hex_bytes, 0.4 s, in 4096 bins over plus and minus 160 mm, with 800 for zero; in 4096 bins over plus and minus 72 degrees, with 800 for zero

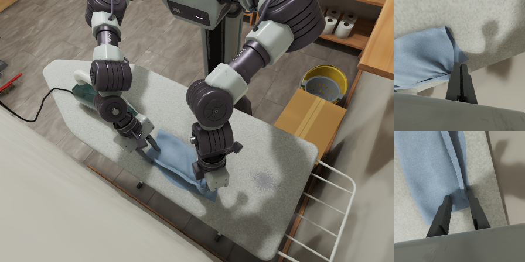R -204 682 285, 28 93 -24, -60 -3 -80, 34. L -21 650 166, -6 97 -24, 36 -20 -91, 2. Camera 1567, -8 88 47, 100 9 0

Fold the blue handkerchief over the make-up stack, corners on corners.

800800800800800800AAF7A086B93E808809B4BF25
